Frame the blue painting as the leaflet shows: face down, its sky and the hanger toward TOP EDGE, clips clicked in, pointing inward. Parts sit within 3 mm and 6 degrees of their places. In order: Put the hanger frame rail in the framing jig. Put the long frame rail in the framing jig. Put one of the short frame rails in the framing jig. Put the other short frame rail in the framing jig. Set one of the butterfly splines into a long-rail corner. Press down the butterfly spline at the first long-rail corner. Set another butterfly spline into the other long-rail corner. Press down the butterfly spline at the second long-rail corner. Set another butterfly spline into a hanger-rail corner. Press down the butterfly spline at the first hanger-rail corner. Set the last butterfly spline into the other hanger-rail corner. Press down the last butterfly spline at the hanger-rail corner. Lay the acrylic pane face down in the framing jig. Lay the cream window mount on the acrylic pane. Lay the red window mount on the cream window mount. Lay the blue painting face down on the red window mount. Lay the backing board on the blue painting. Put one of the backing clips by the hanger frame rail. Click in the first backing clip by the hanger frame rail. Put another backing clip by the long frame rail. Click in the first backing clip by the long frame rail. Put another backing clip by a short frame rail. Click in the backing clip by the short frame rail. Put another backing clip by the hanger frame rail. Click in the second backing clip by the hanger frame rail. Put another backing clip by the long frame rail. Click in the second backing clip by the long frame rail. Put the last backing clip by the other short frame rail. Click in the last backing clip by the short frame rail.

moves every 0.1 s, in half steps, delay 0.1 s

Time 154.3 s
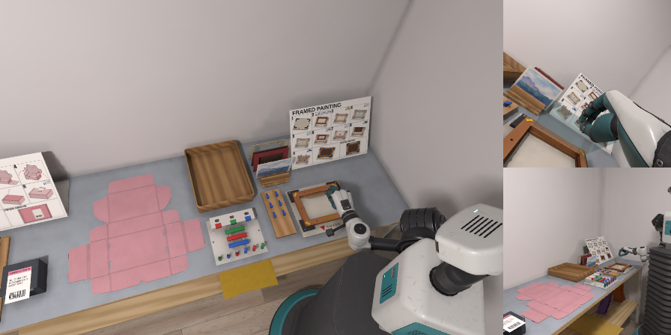C555 R600790415484571569478430568000t515541624i524554625m506554625r489543556l478542551e691767350

R498506503502498501500
R501516510502494504500
R500520507
R499518502500498500500
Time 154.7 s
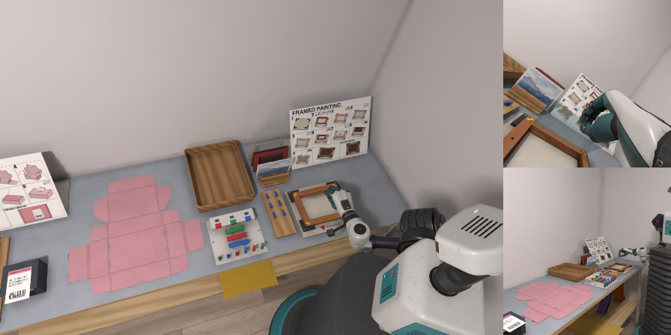C555 R600792417482570569478429567000t515541624i523554625m506554625r489543556l478542551e692765353

R492510497
R488502497
R498502503499496506500
R513508510495490511500
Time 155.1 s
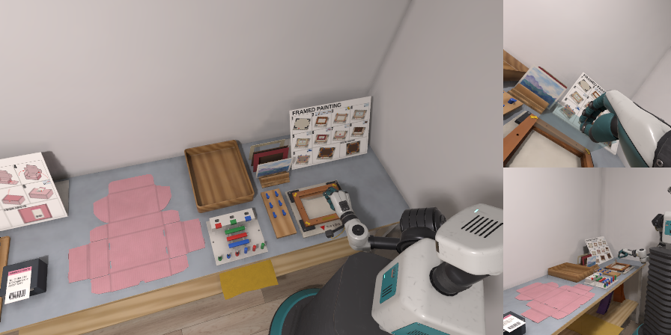C555 R599795417481570569477429566000t515541624i523554625m506554625r489543556l478542551e691766352

R515518498493492507500
R512528477494498499500
R507532469492500495500
R504530474488500493500
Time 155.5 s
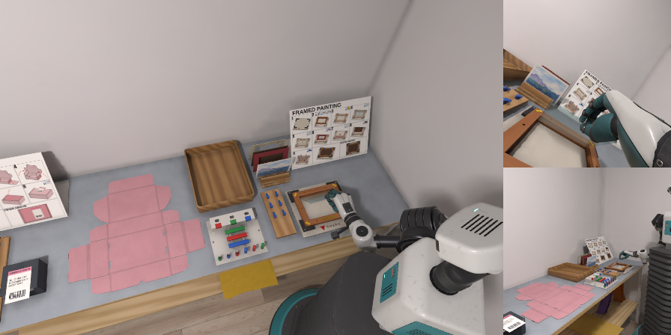C555 R602800415476573564477431569000t515541624i523554625m506554625r489543556l478542551e695761355

R501530484488500493500
R501530491488500493500
R500530493485498493500
R501530494485500493500
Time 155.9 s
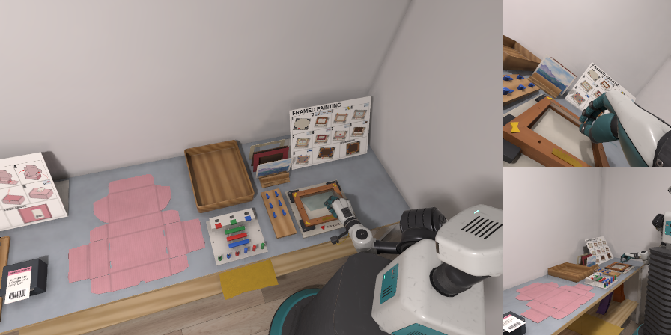C555 R603807411479579558474439574000t515539625i523553624m506553624r489543556l478542551e695763348

R500528496488500493500t500514495i499497499m500496499
R501526498490500494500
R500518500
Rt500519494i500499500m500496499
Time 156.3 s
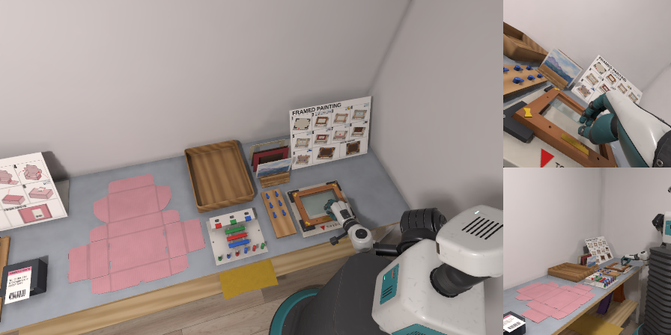C555 R604812409482584552471445579003t515534626i523552624m506554624r489543556l478542551e694764346

hold
R499502502
Rt499516496m500497500
R498500503494500499500t500506499m500499500
R496498502490500496500t500499500i500501500m500501500
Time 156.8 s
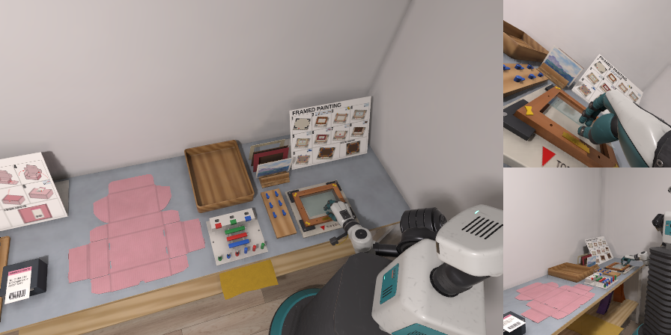C555 R604813409482584551471446579005t516533626i523552624m506554624r489543556l478542551e694764345

R496496507483500494500t500497499i500503500m500503500
R495496508475500491500t500496499i500506500m500506500
R494496506472500492500t499492498i501513500m500513500r500499502l500500502
R496496502472500492500t499494498i501516501m500510501r500498506l501498505
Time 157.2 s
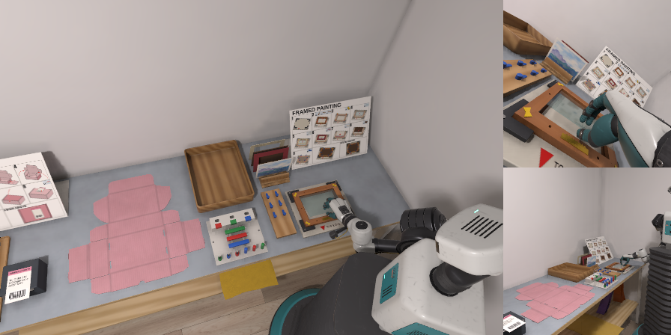C555 R604813410485590540469457585012t516529626i523554624m506556624r489543556l478542551e694764349

R497496498475500491500t499497498i501510501r500498504l501497506
R499498494479500492500t500502500i500503501r500498507l501499503
R499496490487500494500l500500502
R500490488t500503500r500499505l500500502
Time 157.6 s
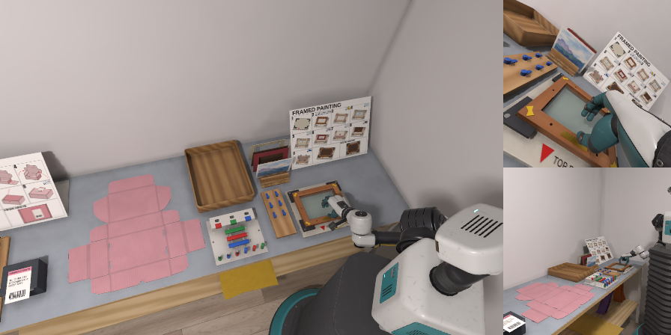C555 R604813409491597521467477592027t515525624i524567625m506566625r490540562l478540556e694762358

R503478495t500502500r500500502
R505466503500500500500
R508470517r500500501l501500501
R508478529
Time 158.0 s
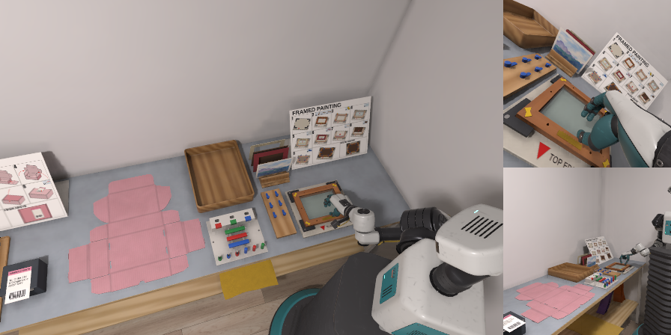C555 R605808409491598520467478592024t515527624i524566625m506566625r490540565l478540558e696758364

R504486528
R498492515l500499501
hold
hold
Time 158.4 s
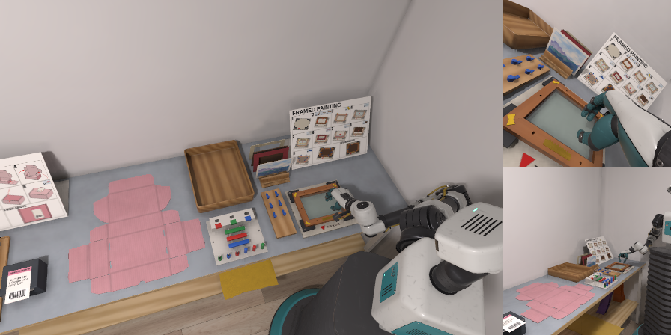C555 R606806414491598520467479592024t515527625i524566625m506566625r490540566l479540559e696742385

hold
hold
hold
hold
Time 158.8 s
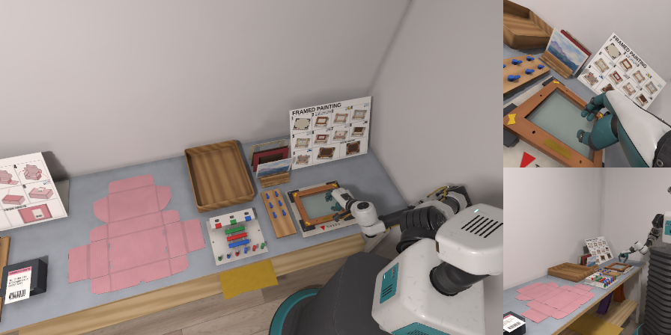C555 R606806414491598520467478592024t515527625i524566625m506566625r490540566l478539559e696742385

R497500498
hold
hold
R469464504t500503500i500498500m500498500
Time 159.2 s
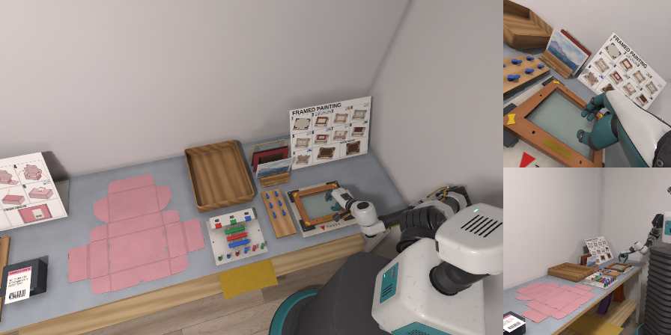C555 R606806414491598520467478592024t515527625i524566625m506566625r490540566l478539559e696743385

R444436510504502500500t500504499i500499500m500499500r500500499
R440450512t500508498i500497499m500497499r500501498l501501498
R451478507t500501500i500499500m500499500r500501500l501500500
R455488505504500500500t500504499i500498499m500498499r500500499l501500500
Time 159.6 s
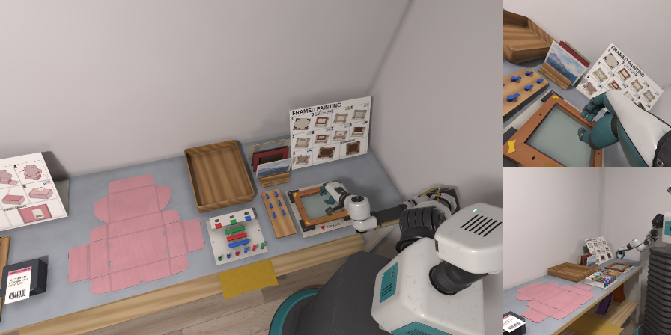C555 R597797417491597522468477592017t515533623i524564625m506564625r490540565l479539558e690749387

R455490505t500506498i499496499m500497499r500500497l500500498
R454492506503500502500t500499500i500501500m500500501r500500501l500500501
R442490513503502502500t500501500i500500501m500499500r501500500l500500501
R418486517506502501500t500503499i500499500m500498499r500501498l500500499
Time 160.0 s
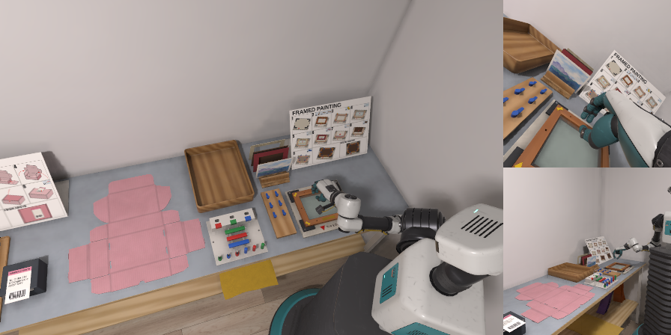C555 R589796418491597524468475591011t515536622i523562624m506562624r490540564l479539558e680769373

R398480524t500497501i500502500m499500500r500500501l500500501
R393476539501502498500t500501500i500499500m500498500r499500500l501500500
R401474561495504497500t500495502i500502501m500502502r500499502l500500502
R416472582484502495500t500501500i500498500m500499500l501500500
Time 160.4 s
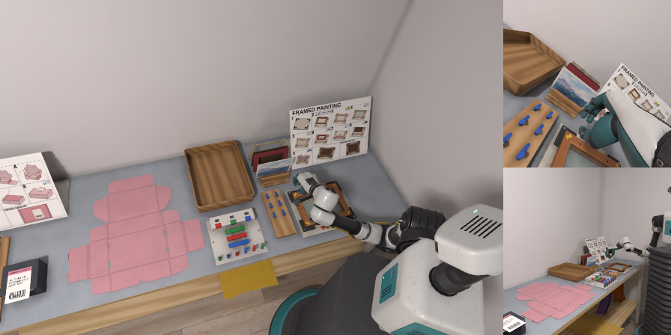C555 R566792426492596525470474592013t515534623i523563625m506561625r490540565l479539559e650784365

R431470599476502492500t500498501i501500500m500501500
R441470607476502492500i500498500r500500501
R445472607480502495500
R452480607488502497500t500499500i500499500
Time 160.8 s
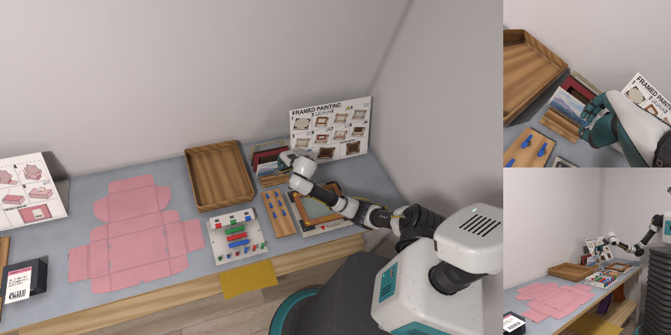C555 R551787447498600509470491595015t515533624i524562625m506562625r490540566l479539559e628776385

R459486611
R465492613
R468494608502500501500
R474496590
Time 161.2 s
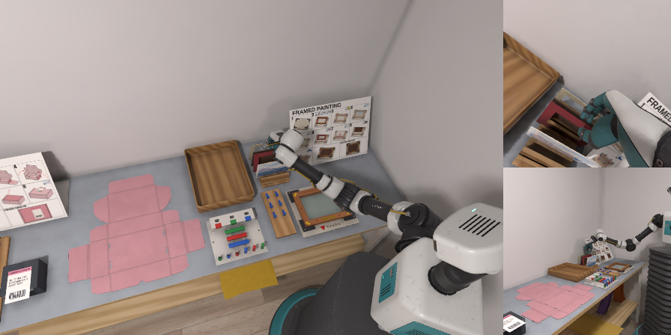C555 R543785469499600504470496595015t515532624i524562625m506562625r490540566l479539559e611764396

R478498576
R482502567
R489514545
R494524525
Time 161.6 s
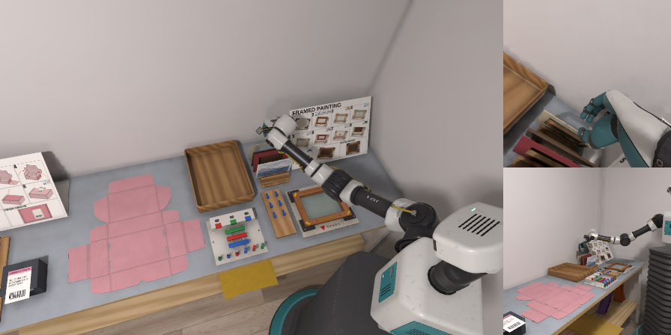C555 R537785487499600504470496595015t515532624i524562625m506562625r490540566l479539559e597750401

R497518508
R500504500
hold
hold
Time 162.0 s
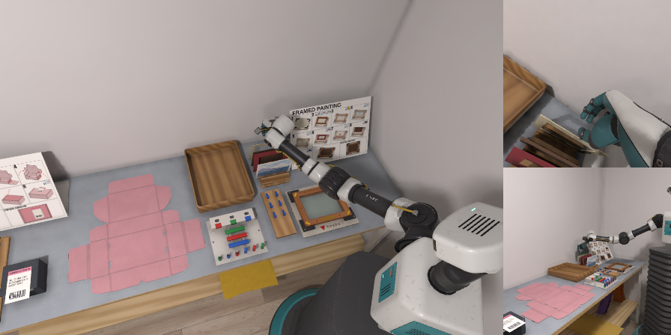C555 R536789491499600504470495595015t515532624i524562625m506562625r490540566l479539559e593746401

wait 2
R503496495
R507494493
R509492494
hold
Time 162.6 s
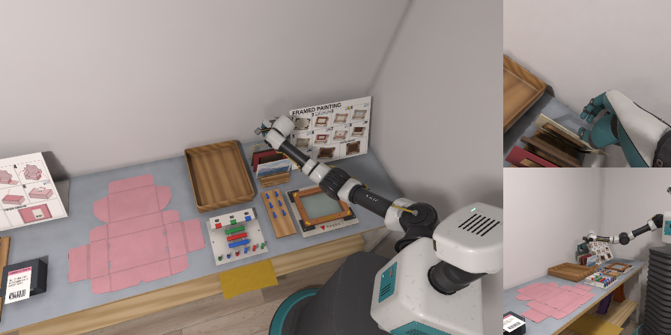C555 R536789491499600505470495595015t515532624i524562625m506562625r490540566l479539559e594747401

hold
hold
R507496478
R513498461
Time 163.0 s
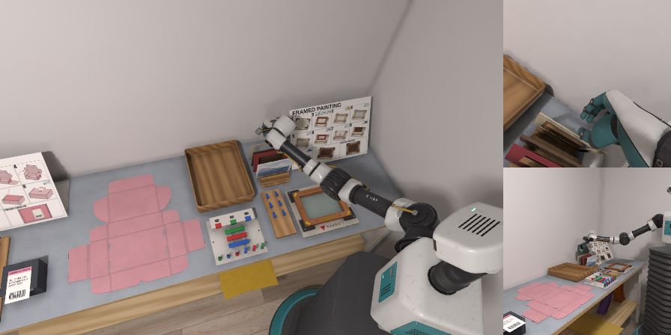C555 R537788490499600505471495595015t515532624i524562625m506562625r490540566l479539559e595748401

R511508467
R506514487
R499520497
R498522499
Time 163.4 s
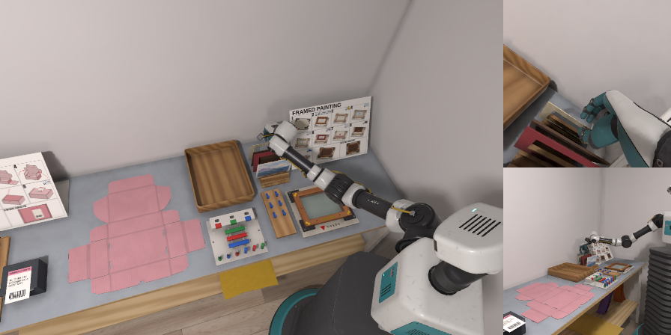C555 R539791485499600505471495595015t515532624i524562625m506562625r490540566l479539559e600754399

R501512498
hold
hold
hold
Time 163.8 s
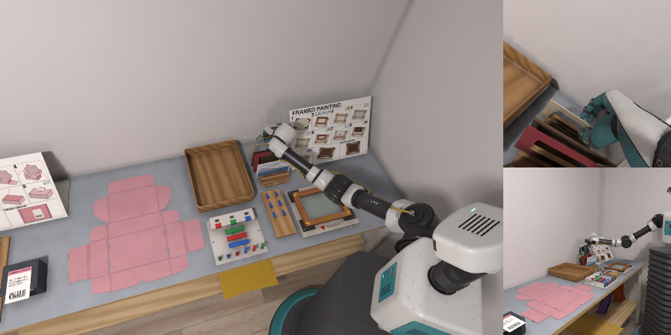C555 R538794486499600505470495595015t515532624i524562625m506562625r490540566l479539559e599754399

R502496501t500504500i500496500m500496500
R500496504
Rt500504500i500496500
Rt500504500i500495500m500496500
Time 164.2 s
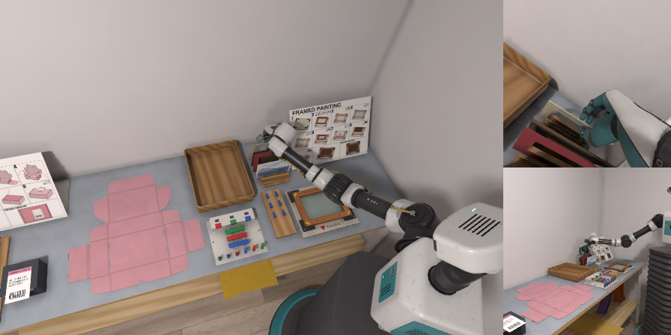C555 R538794487499600505471495595009t515535624i524558625m506559625r490540566l479539559e599753399

Ri500495500m500496500
R502494497t500504500i500495500m500496500
R502486497t500504500i500495500m500496500
R503470495t500504500m500496500
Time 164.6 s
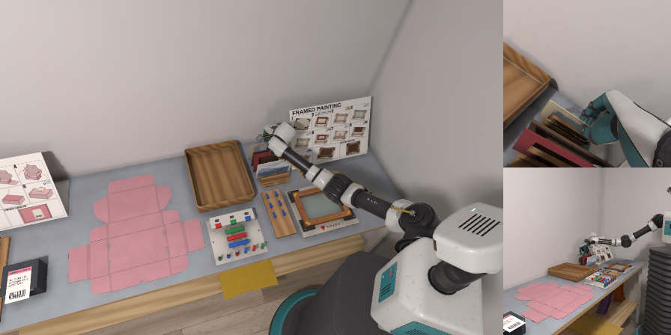C555 R538794486499600505471495595001t515538624i524553626m506555625r490540566l479539559e599753399

R503432495t500501499i499498499m500501500
R501396494t500505498i499497498m500499499r500500499
R501376494t501510496i498496498m500497498r500500497l500500498
R504380490502500501500t501512496m500495497
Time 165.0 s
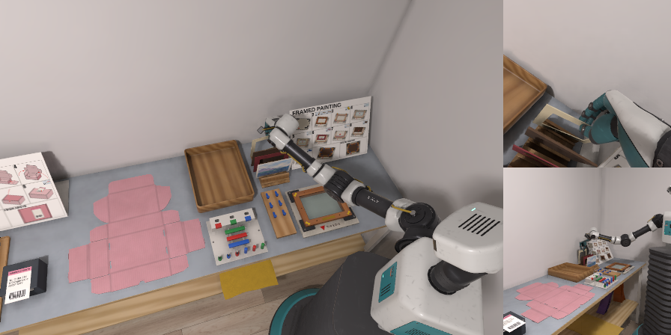C555 R538781486499600505471495595000t515539624i524552625m506555625r490540566l479539559e599751401

R511402464503500502500t501510496r500500497l500500497
R520428434506500501500t501510497i499495498r500500497
R529462412509500501500i499494498r500500497l501501498
R531484397511500502500t501509497r500500497l501501498
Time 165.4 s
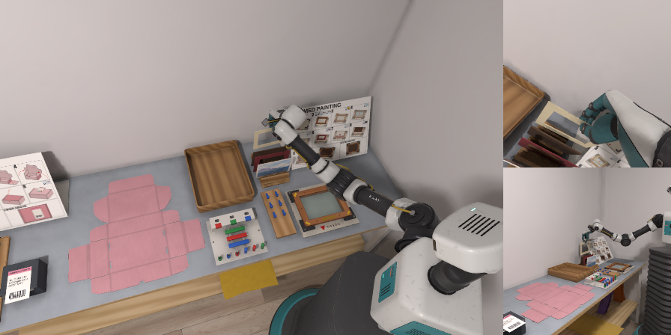C555 R541759477497599510471490595000t515541624i524552625m507554624r490540562l479539556e602751403

R533496391512500503500
R534498385512500503500r500500497l500500498
R544508388514500504500
R556522396517500503500r500501498l500500498
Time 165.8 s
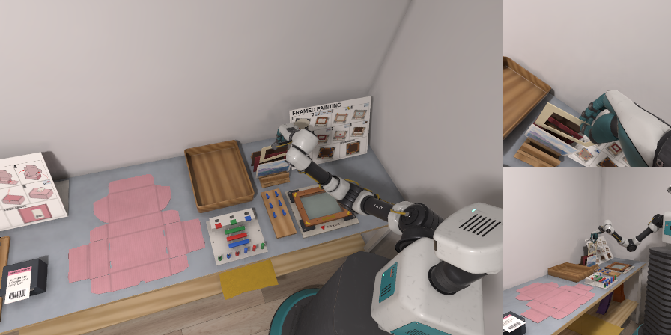C555 R548758454494598520471479594000t515540624i524552626m507554624r490540559l479540554e614764397

R572538411521500504500
R585550428525500506500
R591556437527500505500r499501499l500501499
R590556438527500505500
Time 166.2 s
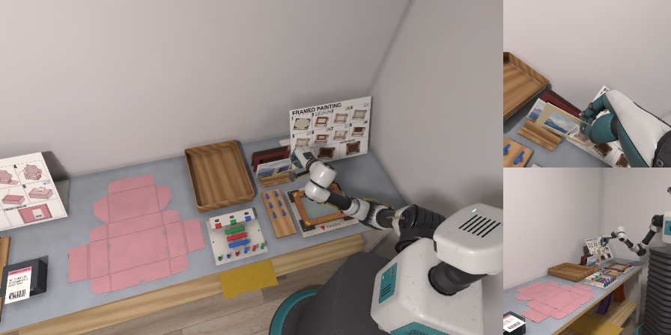C555 R562766439491594534473465589000t515540624i524552625m507554624r491541558l479540552e637776385

R589558437527502505500
R586558438527502505500t502510497r500501499l500501499
R586558438527500505500
R586558441527500505500
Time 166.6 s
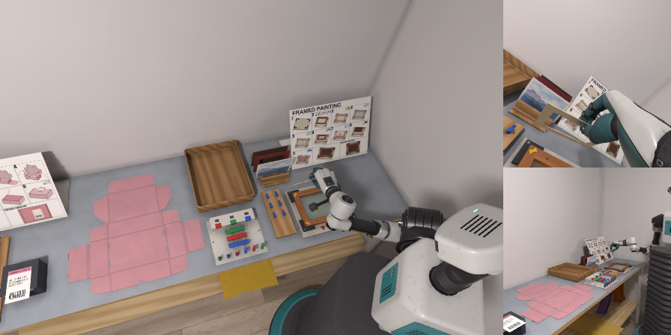C555 R584779425487582556476443579000t515540624i524552626m507554624r490542557l478541551e668778367

R571550450523500505500r500502499
R551538463517500503500
R530524479511500502500
R514512490
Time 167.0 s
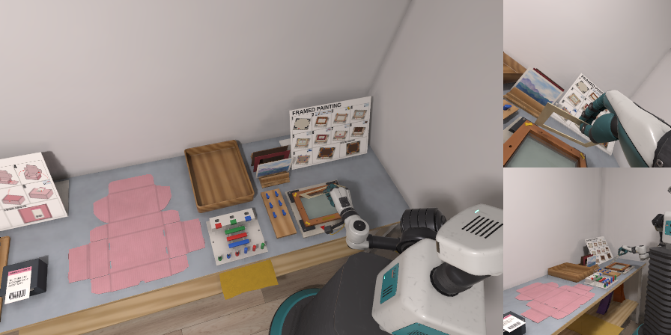C555 R599788416485572568478431569000t515541624i524552626m507554624r490543556l478542551e689768351

R504506493
R502502497500500500500
hold
R498498499
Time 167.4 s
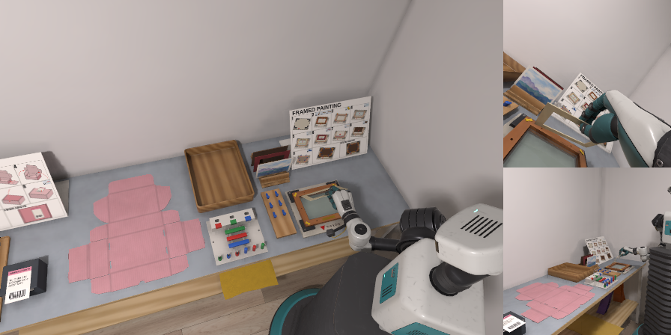C555 R600790415484571569478430568000t515541624i524552626m507554624r490543556l478542551e691766350

hold
R497498498
hold
R499508494501504503500
R498524492501510510500
R498528492499510509500
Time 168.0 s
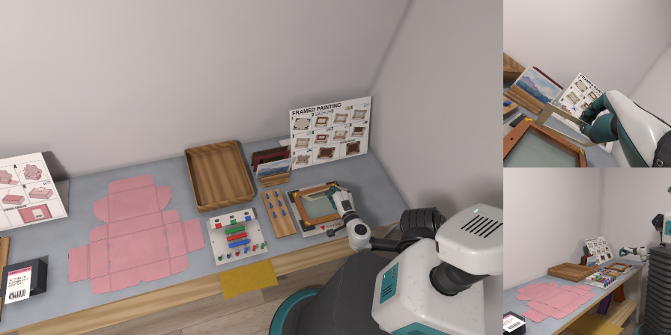C555 R601791415484571569480429568000t515541624i524552626m507554624r490543556l478542551e691767348

R497522493
R494512499
R489504498
R496502502500496504500
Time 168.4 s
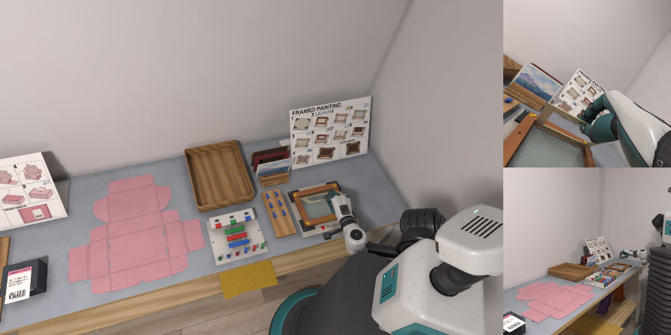C555 R600796414485570569486429569000t515541624i524552626m507554624r490543556l478542551e688770344

R510506511497490512500
R514510508494490510500
R509512496492496502500
R504516486490498496500
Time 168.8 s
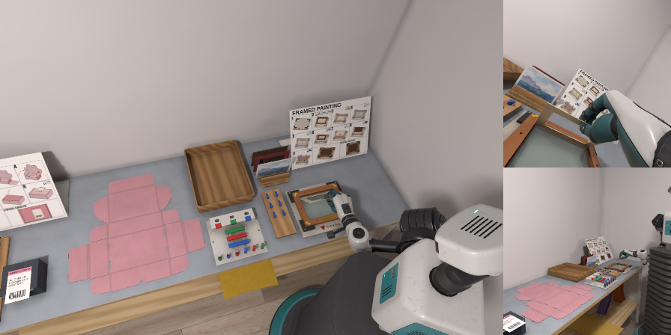C555 R601798415477571567486430570000t515541624i524552626m507554624r490543556l478542551e692765350

R503524480489498495500
R503530480488496497500
R503530488488496497500m499497499
R501530491486496496500
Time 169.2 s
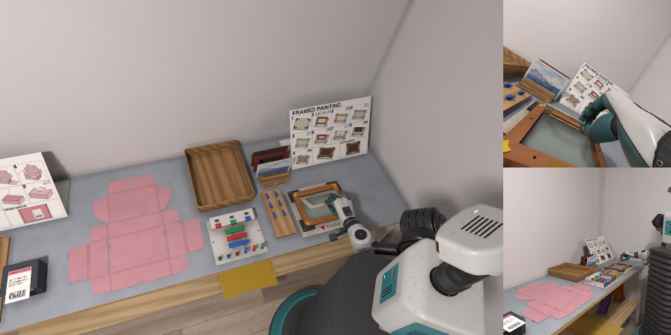C555 R603803412477576560483436575000t515540624i524552626m507553624r490543556l478542551e693765346

R500530493486496496500
R501528491486496496500
R503528492489496495500t502513495i499496498m500498500
R500520496492498497500
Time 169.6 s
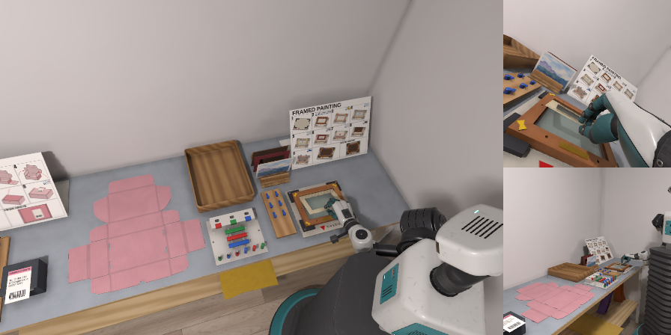C555 R603810409477582552480444580002t515536625i524551625m506554624r490543556l478542551e694764345

Rt501516494i499498499
R497502501
hold
Rt501516495
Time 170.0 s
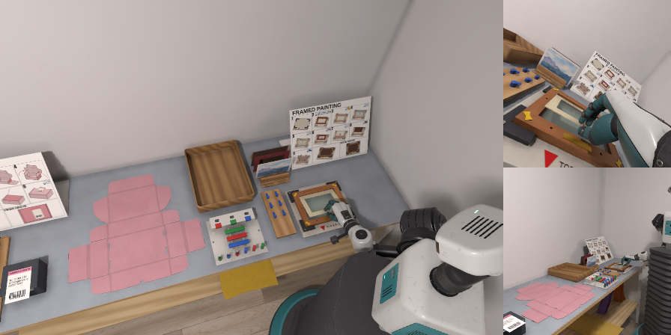C555 R604813409478584549478446582004t515534625i523551625m506554624r490543556l478542551e694764344

R497500501496500500500t500507498i500499500m500499500
R496498502490500496500t500499500i500501500m500501500
R497498505483500494500t500497500i500503500m500503500
R496496507476500492500t500496499i500506500m500505500
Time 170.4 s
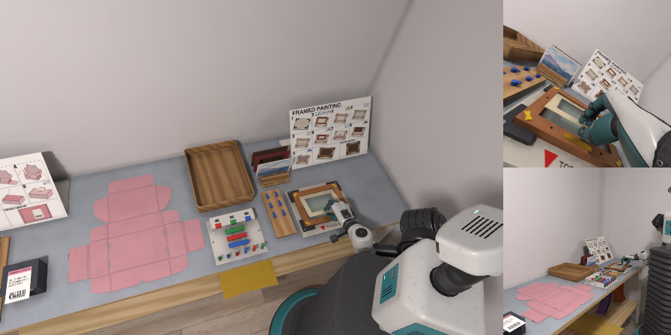C555 R604813409480587546477451584006t515532626i523551625m506554623r490543556l478542551e694764345

R496496507474500493500t500492499i502515500m500513501r500499502l500499501
R495496504474500493500t500494498i501515500m500510501r500498506l501498505
R496498500475500491500t500497499i500511500r500498504l500499504
R498498496478500491500t500501500i499503501r500497504l500499503
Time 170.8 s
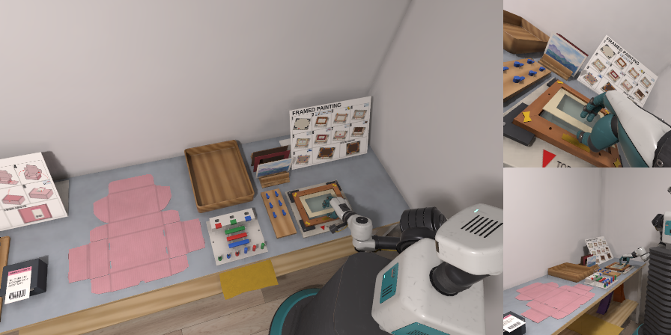C555 R604813410484595528475469592026t515525624i524566625m506566624r490542559l478540553e694763352

R498496492485500493500m500500501r500498504l501498503
R499492490t500502500l501498503
R501480494l501499503
R506468501r500500502
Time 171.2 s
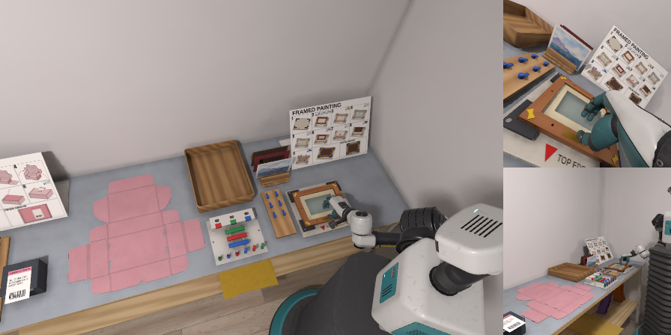C555 R604812408488597519474479594025t515527624i523567626m506566625r490539564l479538557e694762357

R508466514500500500500
R508476529l500500501
R504484531r500501501
R499492516l500501501
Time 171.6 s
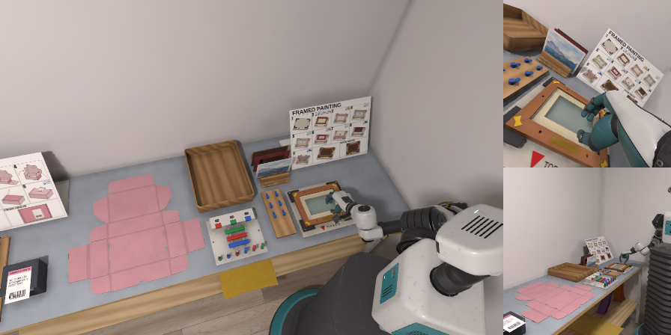C555 R606807411488597519474479594024t515527624i523567626m506566626r490539565l479538558e697751374

hold
R498496496
hold
hold
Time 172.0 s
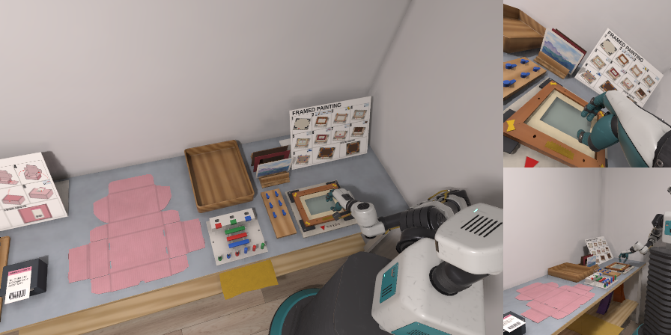C555 R607806414488597519474479594024t515527624i523567626m506566626r490540566l479539559e697744382

hold
hold
R494500499
R491500499
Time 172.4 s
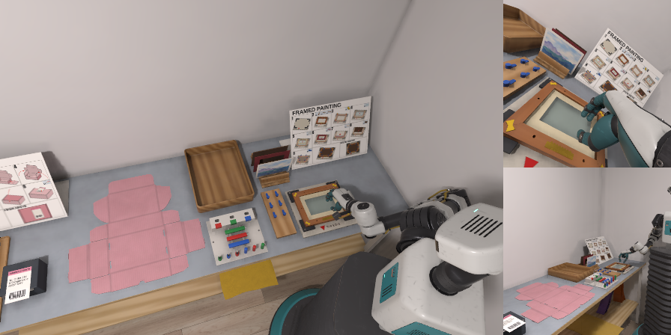C555 R606806414488597519474479594024t515527624i523567626m506566626r490540566l479539559e697744383

hold
R497500498
hold
hold
R469458500506500499500t500504501i500495500m500496500
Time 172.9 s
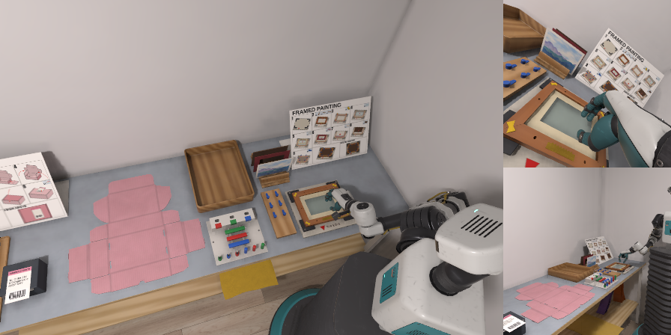C555 R606806414488597519474479594024t515527624i523567626m506566626r490540566l479539559e696746381

R442422502512500500500t500504501
R426430508512500500500t500501500i500498500m500499500
R423458513510500499500t500506498i500496499m500496499r500500499l500500499
R422472520508500498500t500502500i500499500m500499500r499500500l500499500
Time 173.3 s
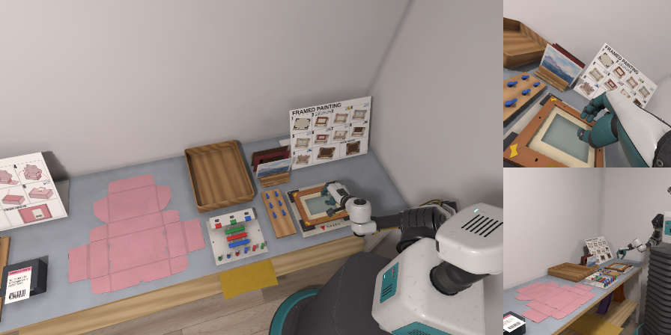C555 R596795416488596525474473593018t515530625i523562626m506563626r490540566l479539559e689759376

R415476541500500496500t500501500i500499500
R407478567493498493500r500500501l500500501
R400478584488498493500
R402478585487500494500
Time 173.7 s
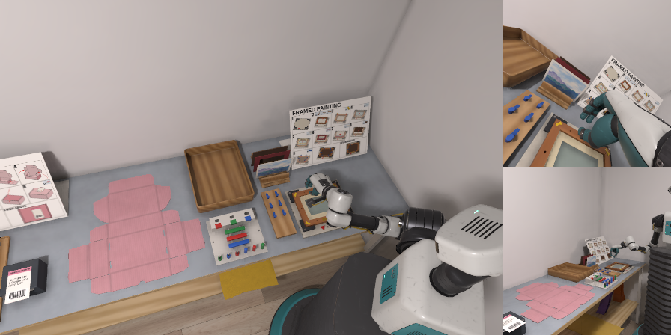C555 R581791422490596526473473592014t515532624i523561626m506562625r490540566l478539559e664776374

R403478583487500494500
R404478582487500494500
R412480591489500495500
R426484600492498497500
